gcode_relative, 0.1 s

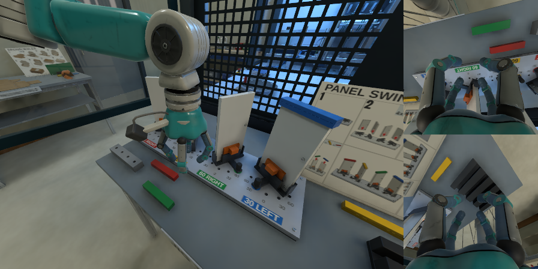R 345 -328 217, 0 0 -100, -98 21 0, 36, tips 0 -24 123, 25 0 123, 0 25 123, -25 0 123. L 335 160 149, -4 1 -100, -39 92 2, 46, tips 0 30 123, 30 0 123, 0 -29 123, -30 0 123. Base. Head 25 37. Camera 155 37 375, 73 34 -60, 42 -91 0

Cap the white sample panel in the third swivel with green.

T1 G91 G1 X0.0 Y0.0 Z0.0 A0.0 B0.0 C0.0 S36.6
T2 G91 G1 X-9.5 Y17.1 Z-14.1 A0.4 B0.0 C1.8 S45.7
